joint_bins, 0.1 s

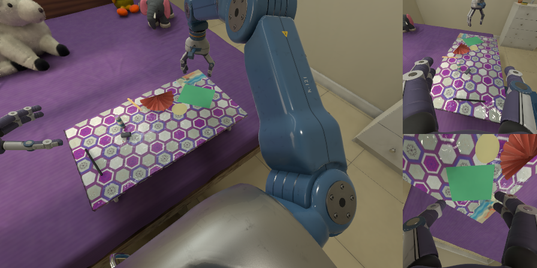R joints 124 20 56 -11 -66 -52, 656 -403 331, 1 1 -100, 78 63 1, 90, tips 0 -54 145, 12 53 147, -12 53 147. L joints 134 21 88 59 -69 -41, 608 141 419, 14 -91 -38, -99 -16 1, 126, tips 0 75 145, 12 -74 147, -12 -74 147. Torso joints 589. Camera 133 -41 818, 43 -32 -84, -58 -81 1

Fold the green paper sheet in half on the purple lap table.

128 128 128 128 128 128 183 128 128 128 128 128 128 128 128 128 132 128 128 127 127 132 255 128 128 128 128 128 128 128 128 128 121
